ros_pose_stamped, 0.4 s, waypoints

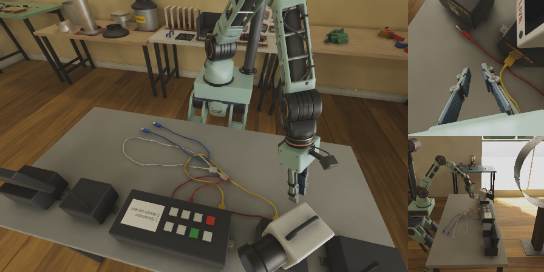R 523 329 888, 22 28 -94, 79 -61 0, 29. Base. Camera 841 112 1398, -68 -15 -72, -22 98 0
pose: {position: {x: 0.5225, y: 0.3293, z: 0.8875}, orientation: {x: -0.882, y: -0.435, z: -0.161, w: 0.079}}
gripper: {position: 0.0288}
base: {forward: 0.0000, left: 0.0000, turn_left: 0.000}

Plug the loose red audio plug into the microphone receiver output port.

pose: {position: {x: 0.5596, y: 0.4146, z: 0.8625}, orientation: {x: -0.806, y: -0.562, z: -0.148, w: 0.107}}
base: {forward: 0.0002, left: -0.0002, turn_left: 0.000}
